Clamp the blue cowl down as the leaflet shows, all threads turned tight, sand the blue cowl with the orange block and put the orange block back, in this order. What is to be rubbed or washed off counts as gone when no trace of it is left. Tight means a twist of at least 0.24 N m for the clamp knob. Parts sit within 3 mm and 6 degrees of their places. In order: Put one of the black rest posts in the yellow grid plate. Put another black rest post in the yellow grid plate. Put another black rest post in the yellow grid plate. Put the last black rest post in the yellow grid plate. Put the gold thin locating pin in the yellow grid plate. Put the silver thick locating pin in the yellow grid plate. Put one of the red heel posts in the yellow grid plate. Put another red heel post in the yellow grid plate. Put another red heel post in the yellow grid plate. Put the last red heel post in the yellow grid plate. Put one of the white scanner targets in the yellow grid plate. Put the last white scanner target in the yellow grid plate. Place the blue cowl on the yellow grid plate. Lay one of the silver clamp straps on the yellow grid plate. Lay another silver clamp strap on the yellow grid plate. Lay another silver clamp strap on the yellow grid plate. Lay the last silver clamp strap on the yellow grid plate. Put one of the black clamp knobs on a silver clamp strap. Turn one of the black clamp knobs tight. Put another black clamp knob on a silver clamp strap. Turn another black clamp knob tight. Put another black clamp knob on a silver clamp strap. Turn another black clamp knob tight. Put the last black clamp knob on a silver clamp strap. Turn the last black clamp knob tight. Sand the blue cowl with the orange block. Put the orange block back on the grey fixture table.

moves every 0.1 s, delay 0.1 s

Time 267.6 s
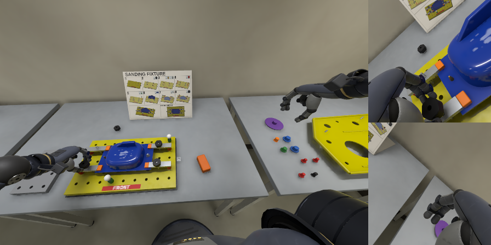C546 R597574330500600500486500599044t515517624i524577625m506576625r490540566l479539560e635570250 L396625308501600502497502400028t515474624i524431625m505431625r490457556l478458551e363558211 E486546

hold
L500506499499500499500
hold
hold
hold
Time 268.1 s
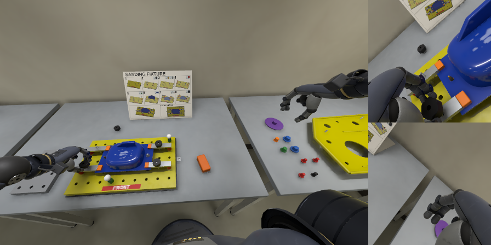C546 R597574330500600500486500599044t515517624i524577625m506576625r490540566l479539560e635570250 L396626308501600502497502400028t515474624i524431625m505431625r490457556l478458551e363558211 E486546

L500504499
hold
L500503500i499508498
hold
hold
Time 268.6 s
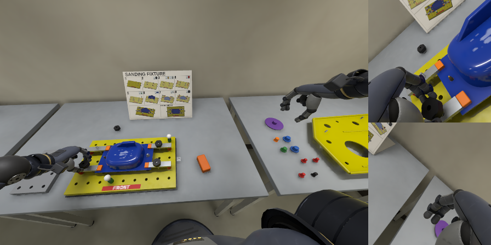C546 R597574330500600500486500599044t515517624i524577625m506576625r490540566l479539560e635570250 L396625308502600502498502400028t515474624i524431625m505431625r490457556l478458551e363558211 E486546

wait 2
L500504499
L500503500
L500502500
hold
L501501500
L501500499
L500501499
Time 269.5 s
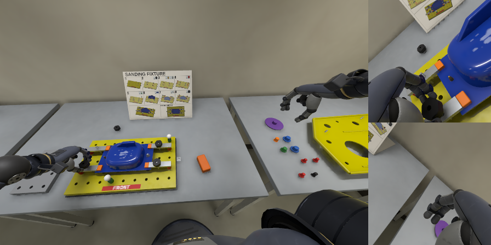C546 R597574330500600500486500599044t515517624i524577625m506576625r490540566l479539560e635570250 L396625307501600501498501400028t515474624i524431625m505431625r490457556l478458551e363558211 E486546

L499500499t501488497i499506498m501505499
L499498500t500491498i499505499m501503500
L500499501m501503499
L500502501
L500503501
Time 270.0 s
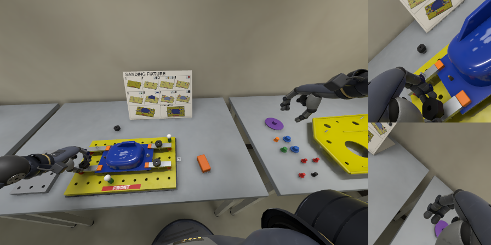C546 R597574330500600500486500599044t515517624i524577625m506576625r490540566l479539560e635570250 L396625307502600501498501400029t515474624i524430625m506430625r490457556l478458551e363558211 E486546

L500504500t501490498i499506499m500504499
L500503500
L500503500
L500503500t501490498
L499503500
